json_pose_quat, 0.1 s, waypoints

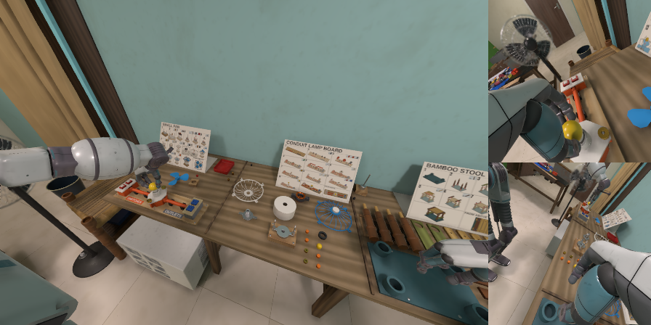R 486 -429 1019, 0 -1 -100, 8 100 -1, 27, tips 21 25 154, 22 91 155, 9 55 92. L 555 698 938, 1 0 -100, 16 -99 0, 35, tips 21 -29 153, 34 -85 155, 9 -85 154. Base. Camera 130 29 1550, 76 27 -60, 34 -94 0
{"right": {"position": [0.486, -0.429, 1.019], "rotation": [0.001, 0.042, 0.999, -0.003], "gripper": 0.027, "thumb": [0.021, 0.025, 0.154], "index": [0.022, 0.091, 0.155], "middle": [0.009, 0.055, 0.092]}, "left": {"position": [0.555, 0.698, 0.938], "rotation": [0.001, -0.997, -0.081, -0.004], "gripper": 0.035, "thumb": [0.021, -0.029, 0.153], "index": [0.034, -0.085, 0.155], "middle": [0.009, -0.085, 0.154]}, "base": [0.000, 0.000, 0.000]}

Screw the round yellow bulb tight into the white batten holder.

{"right": {"position": [0.486, -0.428, 1.020], "rotation": [0.002, 0.041, 0.999, -0.004], "thumb": [0.022, 0.025, 0.154]}, "left": {"rotation": [0.000, -0.998, 0.067, -0.004], "gripper": 0.020, "thumb": [0.022, -0.041, 0.151], "index": [0.033, -0.081, 0.153], "middle": [0.009, -0.079, 0.153]}, "base": [0.000, -0.001, 0.000]}
